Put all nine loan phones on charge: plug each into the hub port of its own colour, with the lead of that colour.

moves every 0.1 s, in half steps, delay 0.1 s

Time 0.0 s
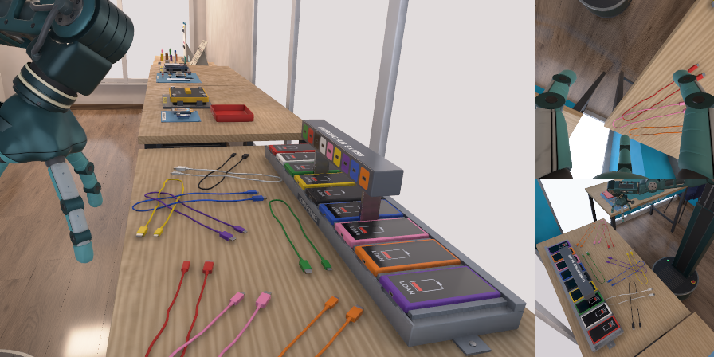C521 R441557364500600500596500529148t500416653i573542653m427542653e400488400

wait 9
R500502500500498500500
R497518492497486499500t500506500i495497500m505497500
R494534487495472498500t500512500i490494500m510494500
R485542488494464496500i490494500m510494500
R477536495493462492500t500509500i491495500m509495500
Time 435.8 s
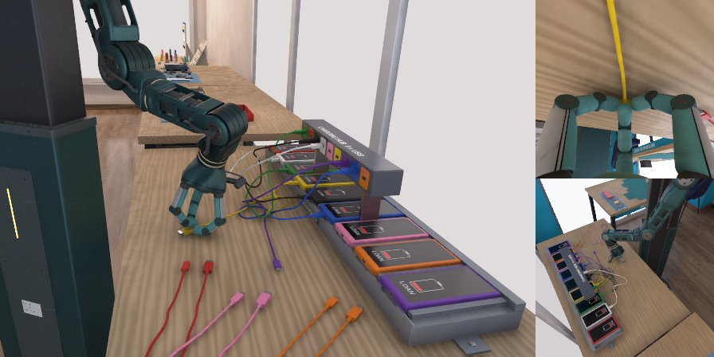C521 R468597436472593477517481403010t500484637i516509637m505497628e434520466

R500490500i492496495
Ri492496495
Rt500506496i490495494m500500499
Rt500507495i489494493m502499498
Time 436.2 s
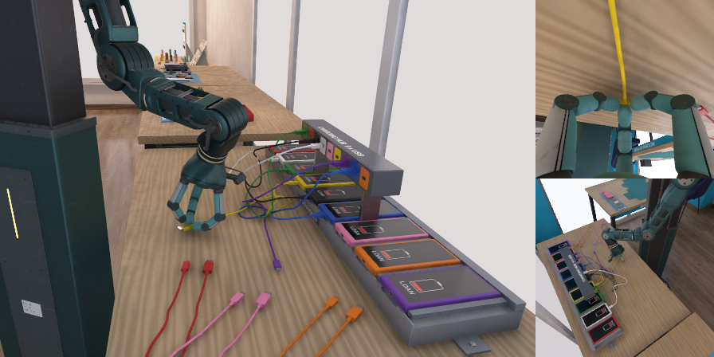C521 R468595436472593477517481403007t500483637i516509637m500500631e433520466

Rt500508495i488494492m503498497
R505496496497496503500t500506496i490495494m500500501
R519486489486488509500t500507496i489495493m499501501
R536476475475476513500i489495493
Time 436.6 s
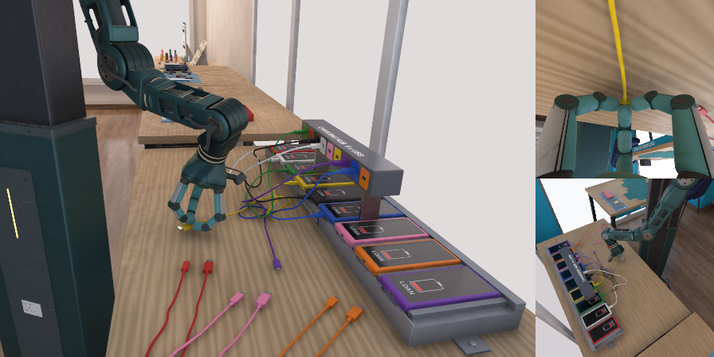C521 R469595436471592475519480404008t500483637i516509637m502499630e436520466

R548472456466458512500t500507495i489495493
R557472444465442508500
R558468452472432505500i488495492m501499499
R554466466482426502500i488495492
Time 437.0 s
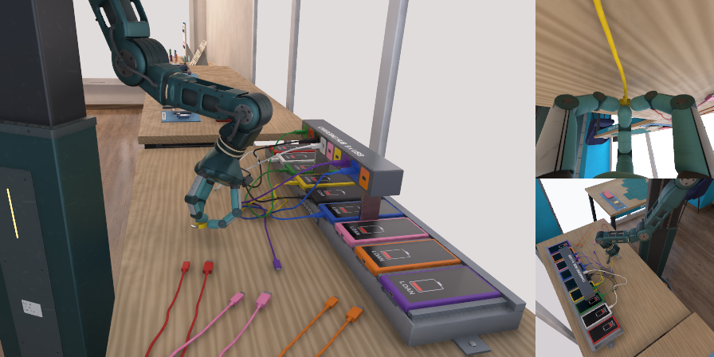C521 R480589426478581446550462422007t500483637i515509637m501500631e442518468

R550462478490424501500i489495493m501500500
R548462485492424501500i488495492
R550460491492424501500i489495493
R547458503494424502500i489495493
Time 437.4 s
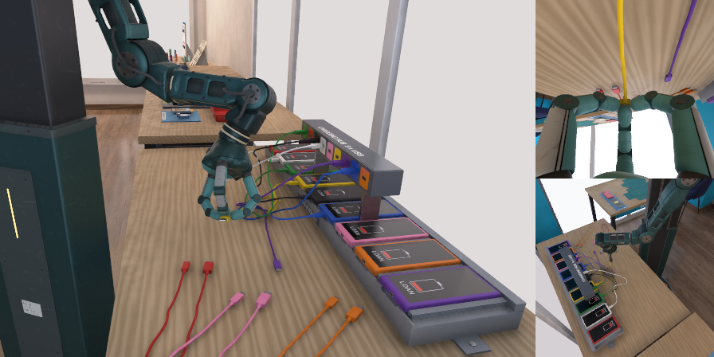C521 R491580421510576436583458463008t500483637i515509637m501499630e437520472

R545454518498424507500i489495493
R538452531501424510500i489495493
R536450536501424510500i489495493
R537450538500422511500i489495493
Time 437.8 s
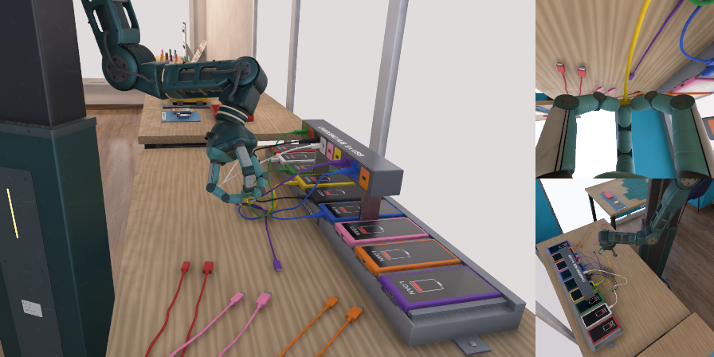C521 R501571425539577450592462512008t500483637i515509637m501499631e431522475

R540450541498422511500i489495493
R546454546500426513500i489495493
R553458554503432514500i489495493
R558462562503436516500i489495493
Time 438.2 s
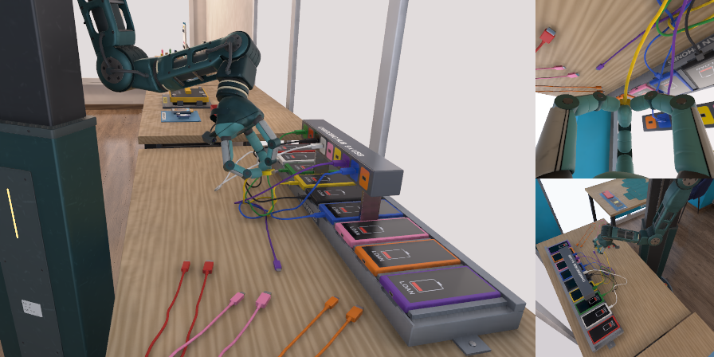C521 R510561435553581475575469558008t500483637i515509637m501499631e432522476

R559464566502440518500i489495493
R557466567502442518500i489495493
R557466567500442519500i489495493
R558470562500448517500i489495493
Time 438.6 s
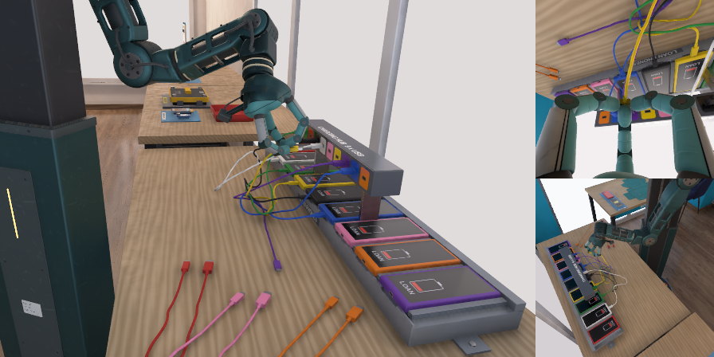C521 R522553449547588499547476585008t500483637i515509637m501499631e443518476

R561476553498458513500i489495493
R560488538499472509500i489495493
R553498526499486504500i489495493
R546504516i489495493
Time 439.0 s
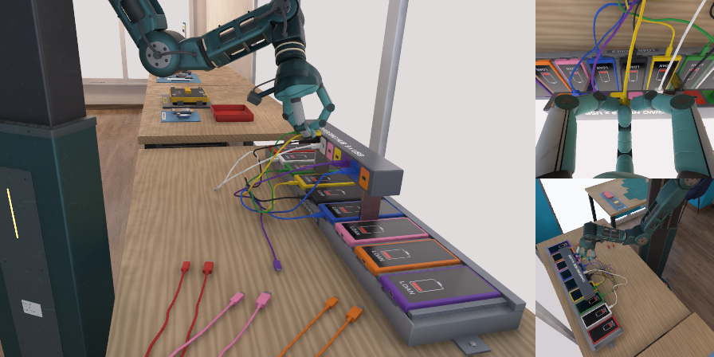C521 R535550460538592509525480595008t500483637i515509637m501499631e455512477

R539506510i489496493
R530504507i489496493
R517502505i488496493
Ri488496493
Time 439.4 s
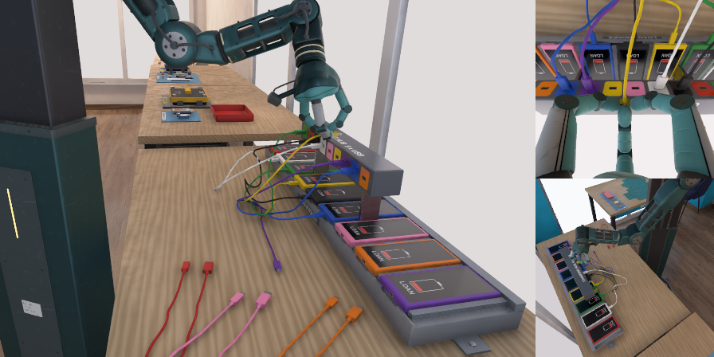C521 R542551462538592510524480595008t500483637i515509637m501499631e461508478

Ri488496493
Ri488496493
Ri488496493
Rt500507496i488496493
Ri488496492
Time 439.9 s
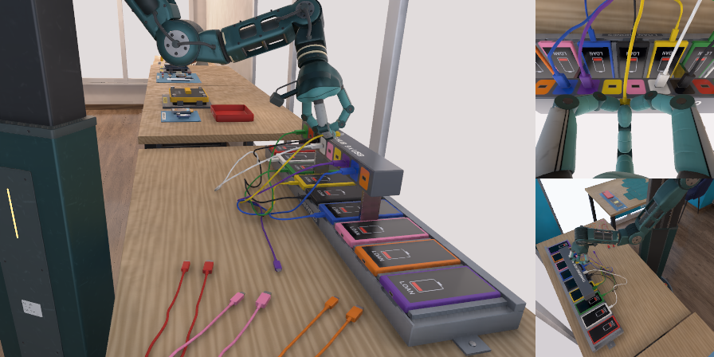C521 R542551462538592510524480595008t500483637i515509637m501499631e460508478

Ri488496492
R502502499t500505496i491497494m498501501
R506506500501502504500t500504498i493498496m496502503
R509510501501504508500t500503498i494499496m495503503
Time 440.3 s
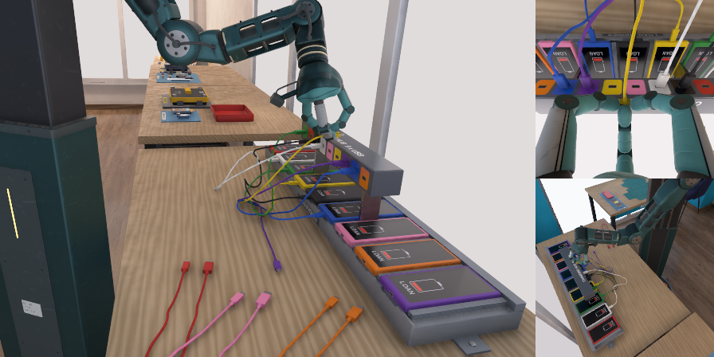C521 R543551462537592510525480595007t500483637i515509637m500500631e461508477

R507512502501504508500t500502498i495499497m495503503
R505510502500502506500i495499497m497502502
R503508501499500504500t500502499i496500498
R500506500i496500498
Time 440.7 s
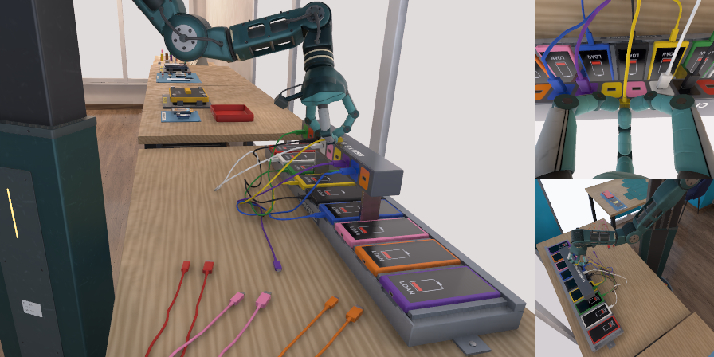C521 R544554462533594509527481594010t500483637i515509637m496502633e465505478

R500508500i496500498
R500510500499500498500t500502499i496500498m500499500
R500512500i497500498m499500501
R500514500501500497500i497500499
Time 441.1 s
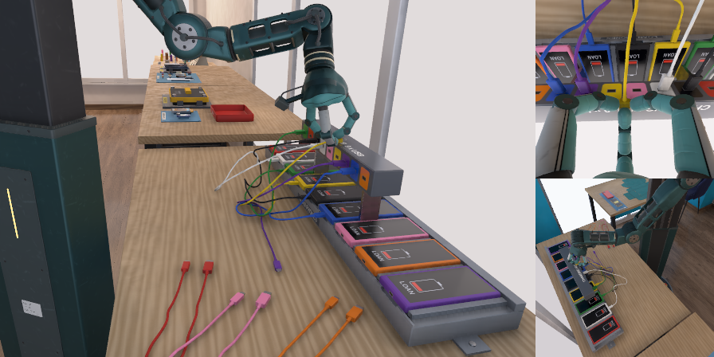C521 R544554462534594509527482594009t500483637i515509636m497502632e464505478

R500516500501500497500i497500499
R503518501t500501499i497500499m498501503
R504520501500500500500i497500499
R505520502i497500499m498501505
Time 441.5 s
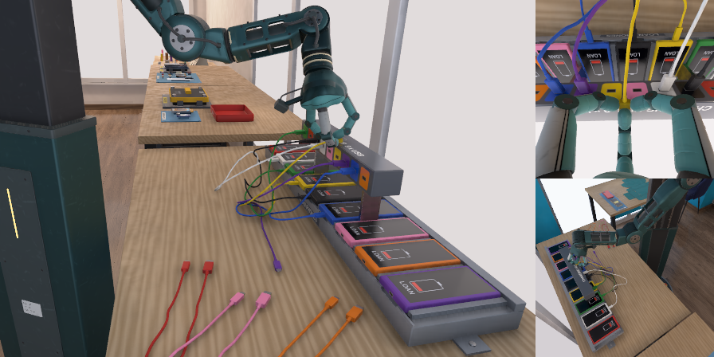C521 R545555462536593509527481594009t500483636i515509636m497502629e464506478

Ri498500499m497502506
R503518501503500501500i498500499
hold
hold
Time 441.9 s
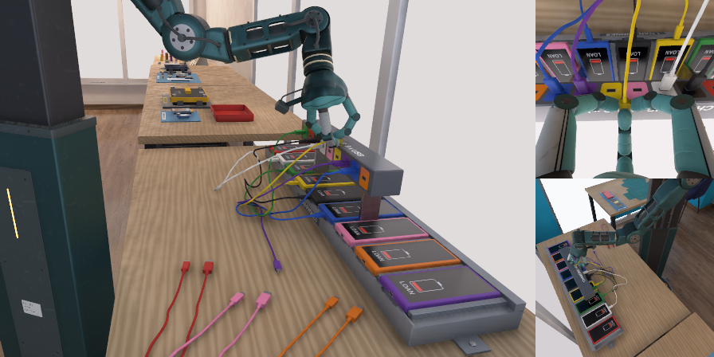C521 R545555462536593509527480594008t500483636i515509636m497502629e464506478

Rt500502500i497499499
Rt500504498i494498497m499501505
Rt500507497i491496494m502499503
R500518500i490496494m503498503
Ri490496493
R501516502i489496493m501500504
R501510502500500500500t500506497i489496494m499501506
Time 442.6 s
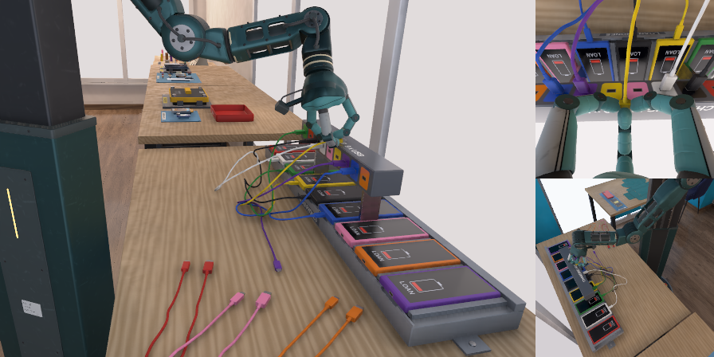C521 R545555462536593509527480594006t500485635i514508636m501500627e464506478

R499504503i489496494
R498496501i489496493
R498492501501500497500t500508495i488495492
R494486500t500507495i489496492m497502506
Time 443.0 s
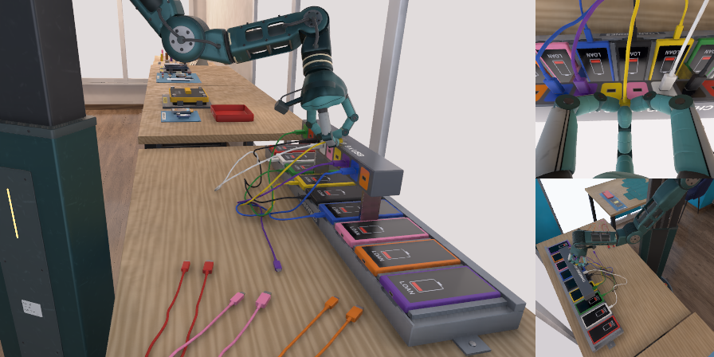C521 R545555462536593510527480594006t500484637i514508637m502499628e463507478

R489484500501500496500t500506496i490496493m496503507
Ri490496493m496503508
R497496499i490496493
Ri490496492m496503507
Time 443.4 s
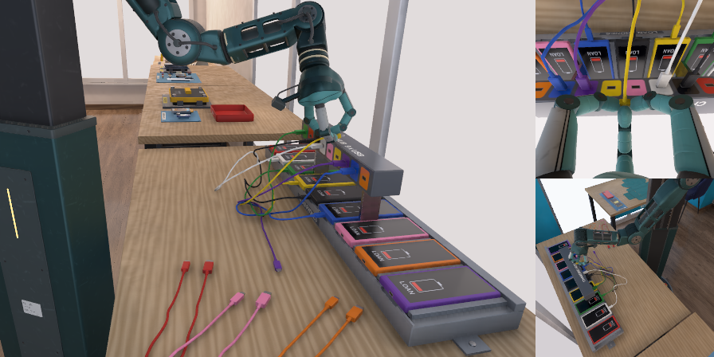C521 R543552462539592510526479594006t500484637i514508637m502499629e461508478

Rt500507495i489496492
Ri489496492
Ri489496492m495503507
R491502499501500496500i490496492
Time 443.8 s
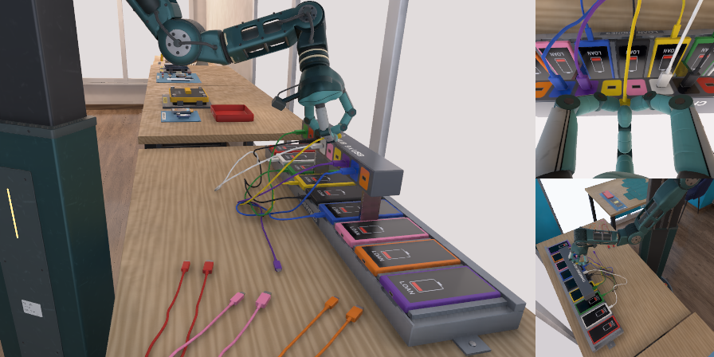C521 R544552462539592510526479594006t500484637i514508637m502499629e461508478

R477504495501498491500t500506495i490496492
R468508492502498487500i490496492
R466508493500498483500i490496492
R468516494501500485500i490496492
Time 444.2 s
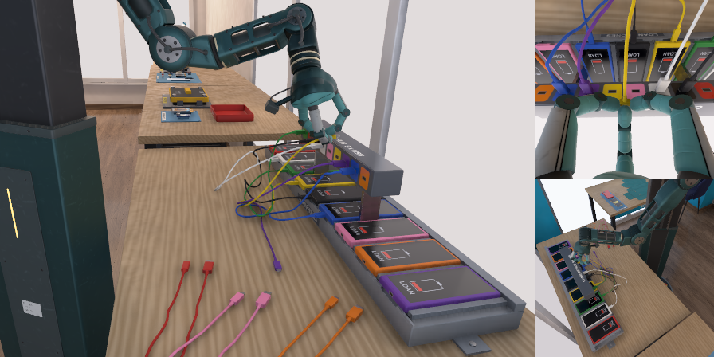C521 R539553461545589511524476594006t500484637i514508637m502499629e452514477

R475526496502500487500i491496492
R484526497501500491500i491496492
hold
R500504500
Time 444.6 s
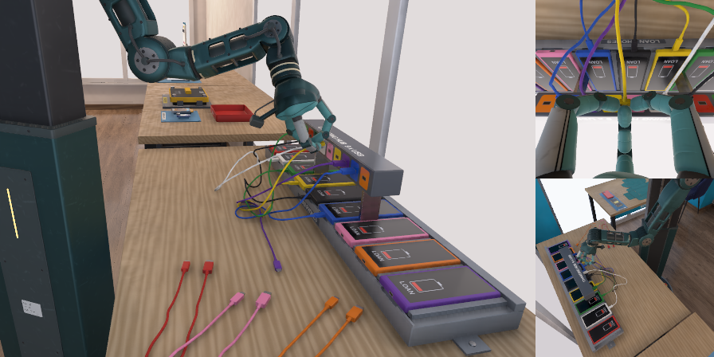C521 R535557460552585512521474594006t500484637i514508637m502499629e444518477

hold
hold
hold
R500516500502500495500t500510492i485493487m499501504
